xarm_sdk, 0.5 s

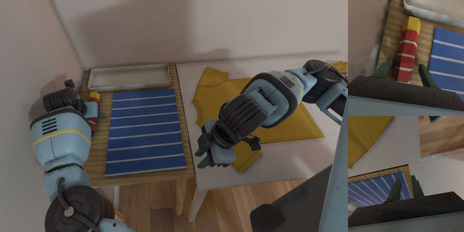R 412 130 89, 11 31 -94, -94 34 0, 26. L 768 384 22, 41 -16 -90, -37 -93 0, 70. Base. Camera 237 304 612, 53 -27 -80, -45 -89 0
right.set_servo_cartesian([411.6, 130.5, 88.8, -180.0, 19.3, -110.1])
right.set_gripper_position(204)
left.set_servo_cartesian([768.2, 384.5, 21.6, -179.8, -26.2, -22.1])
left.set_gripper_position(541)
base.move(0.0, 0.0, 0.0)

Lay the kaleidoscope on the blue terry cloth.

right.set_servo_cartesian([411.7, 130.5, 88.8, -180.0, 19.2, -110.1])
left.set_servo_cartesian([768.2, 384.6, 18.1, -179.8, -26.2, -22.0])
left.set_gripper_position(232)
base.move(0.1, 0.1, 0.0)
